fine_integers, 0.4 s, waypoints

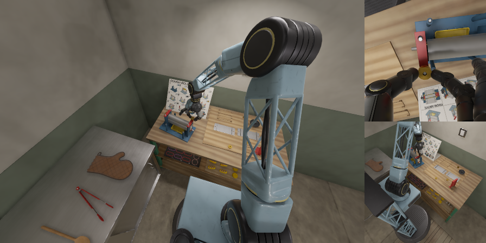R 620 335 1055, -1 0 -100, 37 93 0, 23, tips 0 -25 176, 30 99 175, 0 21 177, -30 95 176. Base. Head 17 52. Camera 13 249 1775, 59 17 -79, 29 -96 1
61977,33528,105507,-5895,-30792,-3,2295,0,-2506,17558,3034,9881,17503,0,2119,17744,-3035,9527,17580,0,0,0,2892,9012

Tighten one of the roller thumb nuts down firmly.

61945,33403,105571,-17791,-25909,-106,827,0,-1761,17259,3034,9917,17493,0,920,17331,-3034,9479,17602,-33,6,3,2874,9012
